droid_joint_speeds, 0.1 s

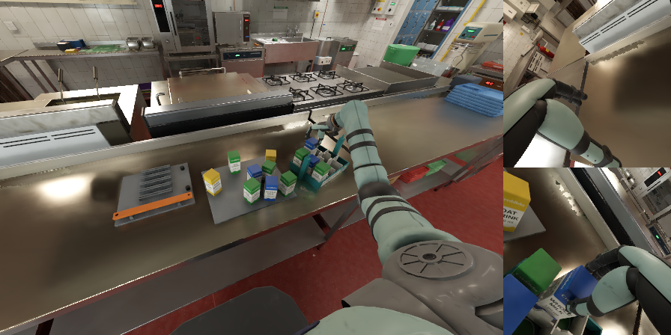R joints 38 46 19 68 80 -101 1, 555 -514 136, 0 -2 -100, 97 24 0, 39, tips 13 18 106, 19 69 107, 2 69 108. L joints 130 113 -113 111 -133 95 -148, 420 503 336, 0 0 -100, -77 -64 0, 81, tips 13 10 103, 18 -89 104, 3 -90 105. Torso joints 296. Base. Head -22 41. Camera 109 -32 568, 65 -28 -71, -37 -93 3

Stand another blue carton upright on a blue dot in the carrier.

[-0.07, -0.08, -0.02, -0.08, -0.12, 0.22, -0.17, 0.71, 0.000, 0.000, 0.000, 0.000, 0.000, 0.000, 0.000, 0.000, 0.000, 0.00, 0.00, 0.00, 0.00, 0.00, 0.00, 0.00, 0.00, 0.000, 0.000, 0.000, 0.000, 0.000, 0.000, 0.000, 0.000, 0.000, 0.000, 0.000, 0.000, 0.00, 0.00, 0.00]
